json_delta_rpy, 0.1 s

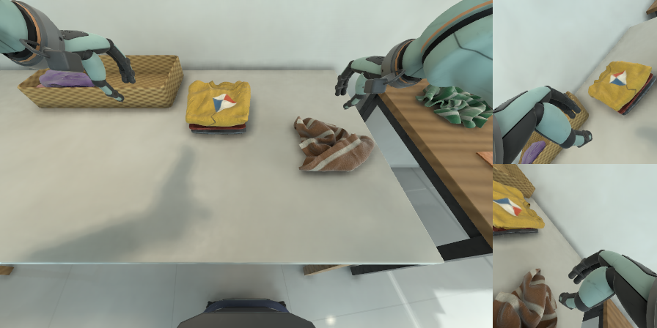R 610 -221 162, 19 3 -98, 97 15 20, 26, tips 13 20 104, 17 59 105, 3 59 105. L 570 229 214, 20 -2 -98, -97 12 -20, 33, tips 13 -16 105, 18 -62 105, 4 -62 105. Base. Head 0 34. Camera 255 -2 400, 58 0 -81, 0 -100 0

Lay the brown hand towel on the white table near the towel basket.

{"base": {"forward": -4.0, "left": -24.4, "turn_left": 0.0}}
